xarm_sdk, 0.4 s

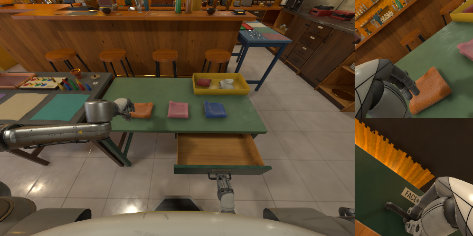R 302 -234 684, 96 1 -29, 29 0 96, 0, tips 18 46 133, 25 55 136, 5 52 133, -11 56 130. L 560 254 933, 18 -1 -98, -98 1 -18, 42, tips 14 -22 134, 25 -79 135, 7 -80 135, -11 -80 131. Base. Head 0 50. Camera 132 1 1415, 64 0 -77, 0 -100 0
right.set_servo_cartesian([302.1, -233.8, 683.5, 107.1, 0.1, 90.4])
right.set_gripper_position(0)
right.move_thumb(17.9, 46.1, 133.0)
right.move_index(25.3, 55.3, 135.8)
right.move_middle(5.4, 51.9, 132.7)
right.move_ring(-10.8, 55.8, 130.4)
left.set_servo_cartesian([559.9, 254.0, 932.5, -169.5, -0.4, -90.6])
left.set_gripper_position(344)
left.move_thumb(13.8, -21.6, 134.2)
left.move_index(24.7, -79.4, 135.4)
left.move_middle(6.8, -80.1, 135.1)
left.move_ring(-11.4, -80.3, 131.3)
base.move(0.0, 0.0, 0.0)
head.move(-0.1, 49.9)

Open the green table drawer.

right.set_servo_cartesian([288.3, -236.3, 685.1, 107.1, 0.2, 90.3])
right.move_thumb(22.1, 81.5, 112.7)
right.move_index(18.9, 30.7, 123.0)
right.move_middle(5.4, 45.5, 128.9)
right.move_ring(-11.6, 52.5, 128.7)
left.set_servo_cartesian([559.5, 253.6, 932.9, -169.5, -0.4, -90.6])
left.move_thumb(13.5, -21.8, 134.0)
left.move_index(24.7, -80.0, 135.4)
left.move_middle(6.8, -79.4, 135.1)
